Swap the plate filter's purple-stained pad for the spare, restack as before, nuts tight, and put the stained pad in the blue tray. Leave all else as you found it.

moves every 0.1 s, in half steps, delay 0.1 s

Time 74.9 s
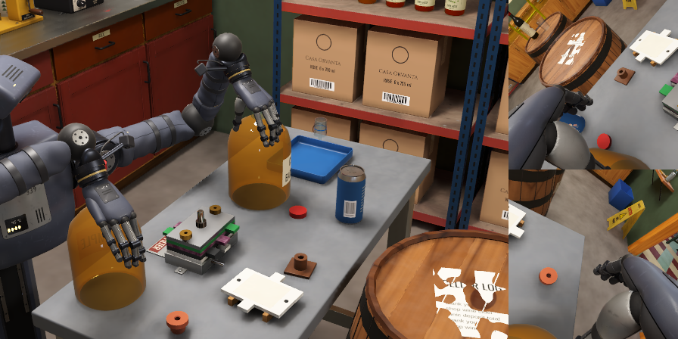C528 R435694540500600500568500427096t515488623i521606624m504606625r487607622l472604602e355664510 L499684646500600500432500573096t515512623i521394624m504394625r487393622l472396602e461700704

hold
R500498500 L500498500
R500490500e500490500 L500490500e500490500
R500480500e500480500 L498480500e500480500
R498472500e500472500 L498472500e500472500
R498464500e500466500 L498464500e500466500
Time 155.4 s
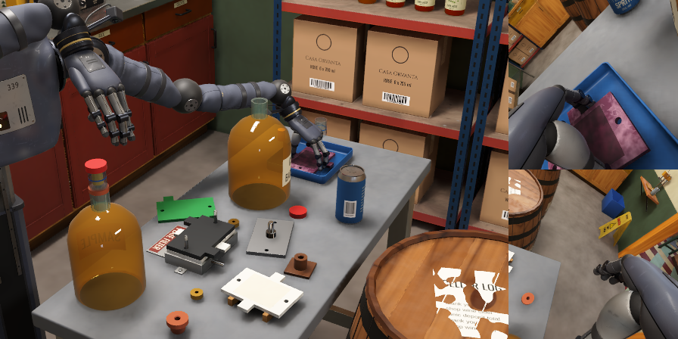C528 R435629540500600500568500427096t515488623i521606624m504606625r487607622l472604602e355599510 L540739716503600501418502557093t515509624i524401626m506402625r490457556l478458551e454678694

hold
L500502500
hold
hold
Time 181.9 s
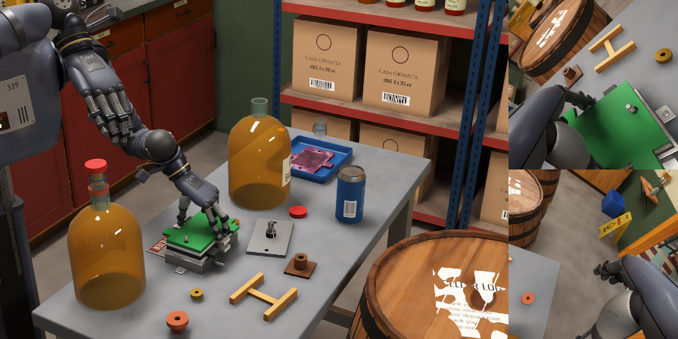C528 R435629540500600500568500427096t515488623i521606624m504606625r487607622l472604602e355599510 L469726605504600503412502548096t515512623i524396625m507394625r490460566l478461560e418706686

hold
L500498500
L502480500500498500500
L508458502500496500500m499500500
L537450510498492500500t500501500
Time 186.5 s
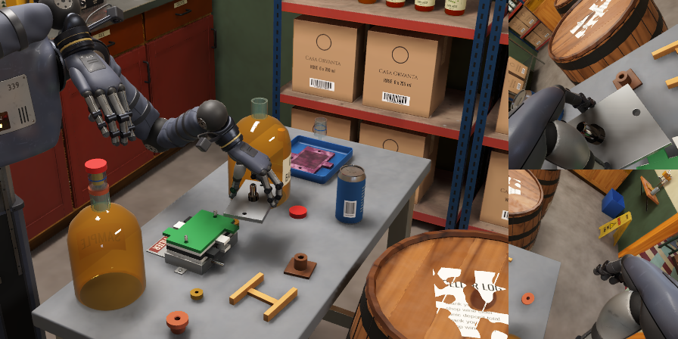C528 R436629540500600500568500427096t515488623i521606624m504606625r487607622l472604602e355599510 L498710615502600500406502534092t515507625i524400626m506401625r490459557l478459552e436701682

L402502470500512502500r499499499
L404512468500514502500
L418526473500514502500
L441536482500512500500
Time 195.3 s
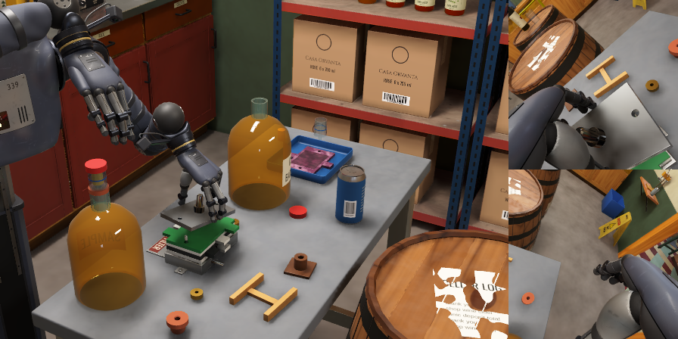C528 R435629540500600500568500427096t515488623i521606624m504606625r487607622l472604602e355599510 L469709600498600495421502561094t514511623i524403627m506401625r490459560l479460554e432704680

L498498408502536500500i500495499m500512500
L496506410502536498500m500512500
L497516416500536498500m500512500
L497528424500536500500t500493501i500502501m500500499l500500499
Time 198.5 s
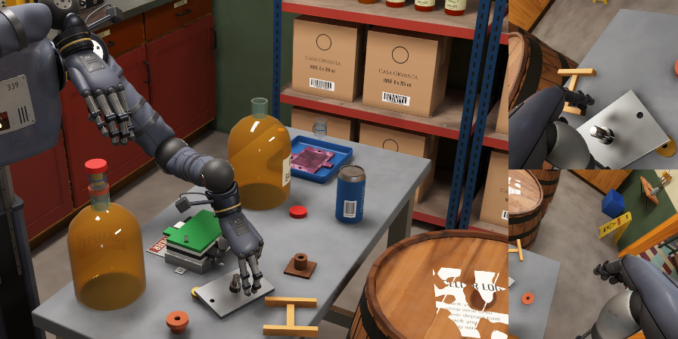C528 R435629540500600500568500427096t515488623i521606624m504606625r487607622l472604602e355599510 L490729563491599510436486576096t515511623i524395625m506395625r490460566l479461560e449700647

hold
L500502500
L500520500500500498500
L500538498
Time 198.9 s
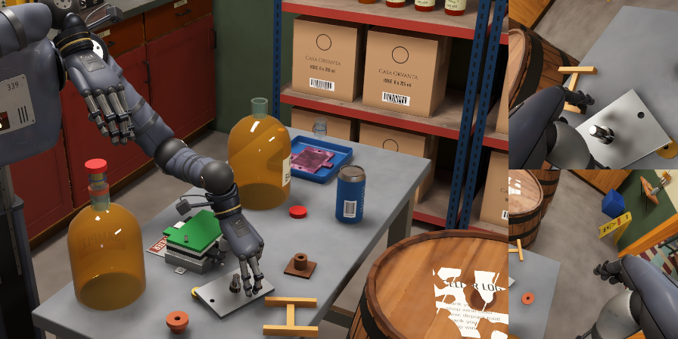C528 R435629540500600500568500427096t515488623i521606624m504606625r487607622l472604602e355599510 L490730563491599510436487575096t515511623i524395625m506395625r490460566l479461560e449700647

L498542498
L500532500
L500518500
hold
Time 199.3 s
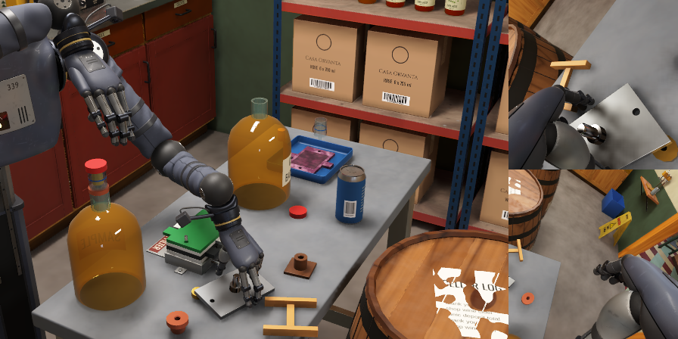C528 R435629540500600500568500427096t515488623i521606624m504606625r487607622l472604602e355599510 L490737563492599510436487575096t515511623i524395625m506394625r490460566l479461560e447702648

L498502500
hold
Lt500492501i500505501m500504500
L500500500500500500500i500506501m501508500
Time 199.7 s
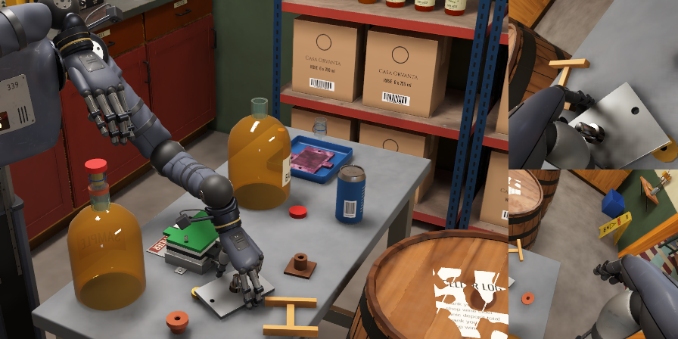C528 R435629540500600500568500427096t515488623i521606624m504606625r487607622l472604602e355599510 L490738563492599510435487575096t515511623i524395625m506394625r490460566l479461560e446702648

Lt500495501i500506500m500505500
Li500501500m500501500
Lt500487503i500505502m500504501r500500499l500500499
Lt500475503i499510503m500509501r500500497l500500497
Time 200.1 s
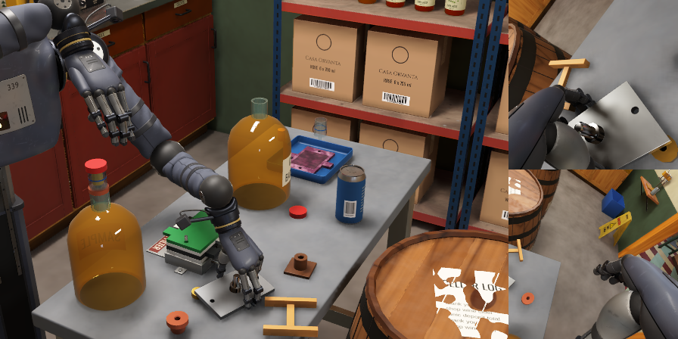C528 R436629540500600500568500427096t515488623i521606624m504606625r487607622l472604602e355599510 L490738563492599510435487575094t515508624i524399625m506399625r490460566l479461560e446702648

L500498500t501469502i499515503m500514501
L500490500498500498500i499516503m500515501r500500497l501500497
L500480500494500494500t501472501r500500497
L498468500487500489500m500515500l501499498
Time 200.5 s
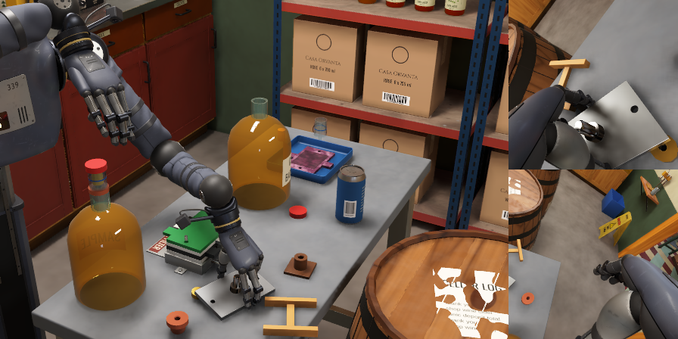C528 R435629540500600500568500427096t515488623i521606624m504606625r487607622l472604602e355599510 L490738563492599510435487575091t515504625i524398625m506398625r490460563l479461557e446702649

L496464502483500483500r500500497l500500498
L496472504487500487500
Lt500472501r500499497l500500498
L500496498
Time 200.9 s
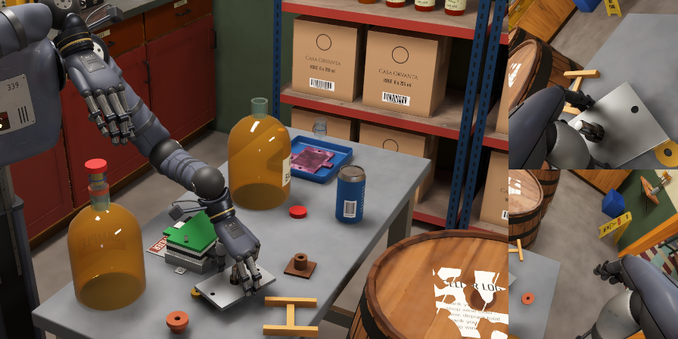C528 R435629540500600500568500427096t515488623i521606624m504606625r487607622l472604602e355599510 L490732563502600500435501576091t516504625i524399625m506399626r490460559l479461554e444703654

hold
Lr499499499l500499499
hold
hold
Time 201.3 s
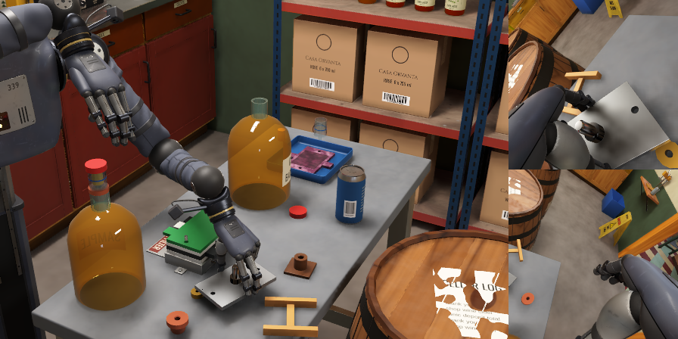C528 R436629540500600500568500427096t515488623i521606624m504606625r487607622l472604602e355599510 L491732562502600500435501576091t515504625i524399626m506399626r490459557l479460552e444703654

L496496500r500499499l500499499
L498496500
hold
hold
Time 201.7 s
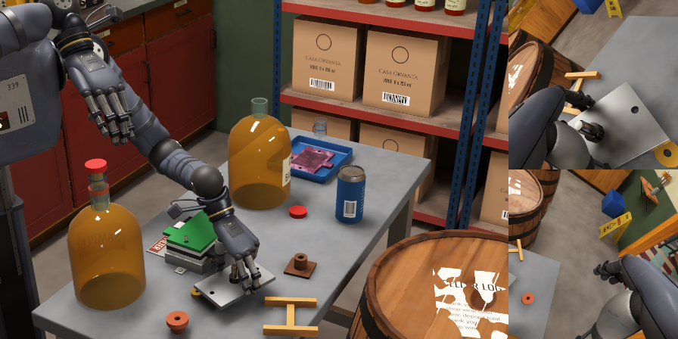C528 R436629540500600500568500427096t515488623i521606624m504606625r487607622l472604602e355599510 L490732563502600500435501576091t515504625i524399626m506399626r490458556l478458551e444703654

hold
L500486526500496500500
L499474552500490500500
L499466576500486500500
L495460588500484500500
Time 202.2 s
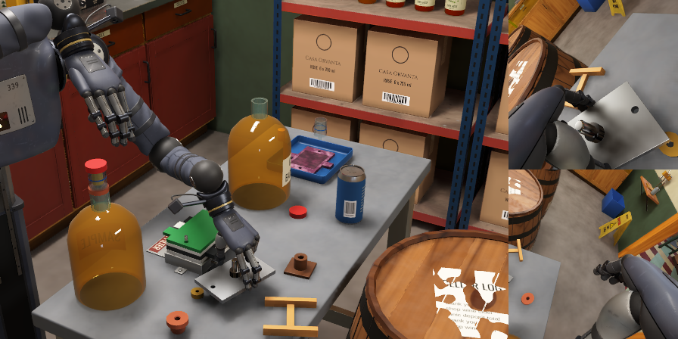C528 R436629539500600500568500427096t515488623i521606624m504606625r487607622l472604602e355599510 L490730566502600500433501574091t515504625i524399626m506399626r490458556l478458551e444703658

L488454593500482500500
L478454590500482500500
L463454582500482500500
L449456577500484502500e467498556
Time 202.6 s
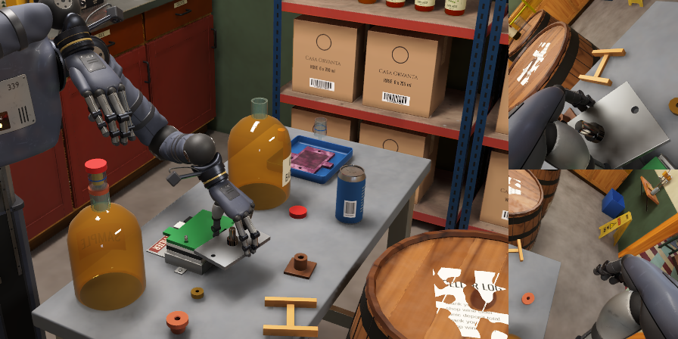C528 R436629540500600500568500427096t515488623i521606624m504606625r487607622l472604602e355599510 L488720587502600499424502565091t515504625i524399626m506399626r490458556l478458551e441702673

L434460568502484502500
L428470561502484500500
L439496546502484500500
L458522531500486502500
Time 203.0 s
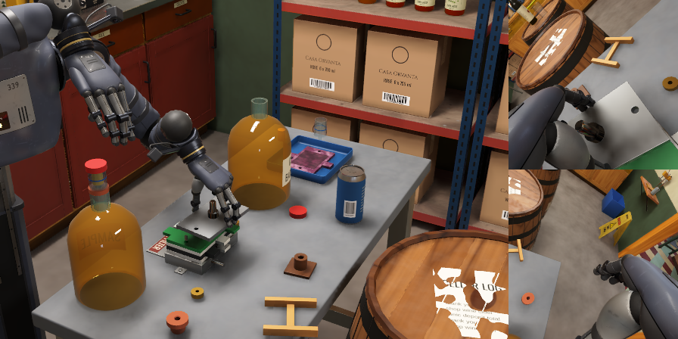C528 R436629540500600500568500427096t515488623i521606624m504606625r487607622l472604602e355599510 L475713601502600499417502555091t515504625i524399626m506399626r490458556l478458551e433702684

L479522513500492502500
hold
L500500500
hold
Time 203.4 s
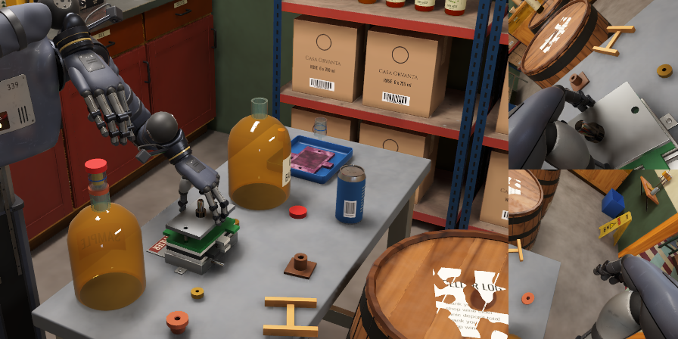C528 R435629540500600500568500427096t515488623i521606624m504606625r487607622l472604602e355599510 L469716605502600499413502549091t515504625i524399626m506399626r490458556l478458551e427703688

hold
L496504502496500498500
L496512502494500498500
L496516502
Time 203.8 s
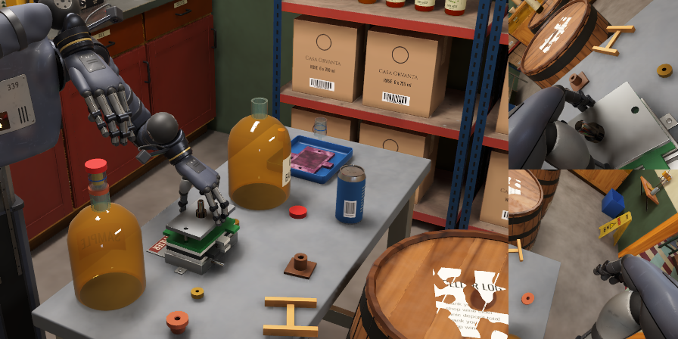C528 R436629540500600500568500427096t515488623i521606624m504606625r487607622l472604602e355599510 L469717605502600499413502549091t515504625i524399626m506399625r490458556l478458551e426703689

L498516502498500500500
L500518500
L500516500
L500510500
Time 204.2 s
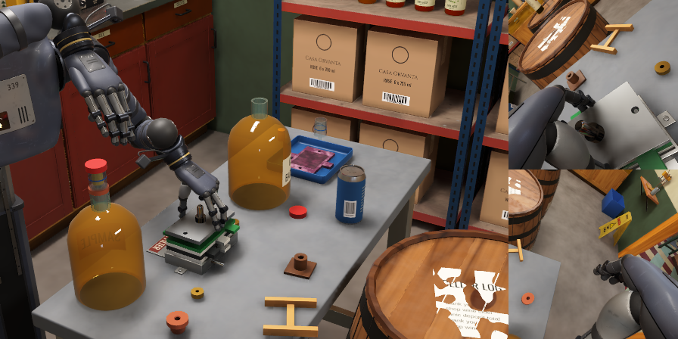C528 R436629540500600500568500427096t515488623i521606624m504606625r487607622l472604602e355599510 L469721606502600497413503549091t515504625i524399626m506399626r490458556l478458551e422703691

L498502500
hold
hold
L500502500
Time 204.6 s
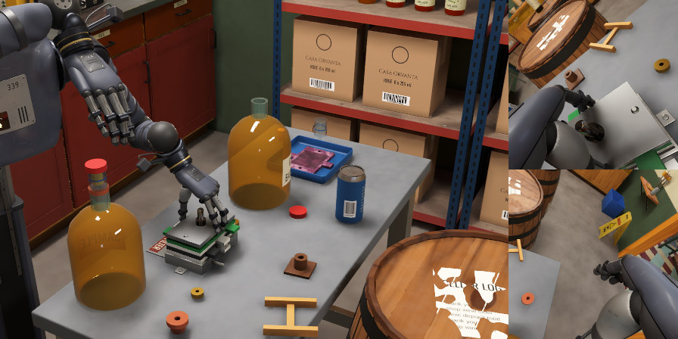C528 R436629540500600500568500427096t515488623i521606624m504606625r487607622l472604602e355599510 L469722606502600497413504549091t515504625i524399626m506399626r490458556l478458551e421703691

L500508500t502472501i499516502m499515500r500499499
L498506500
hold
hold
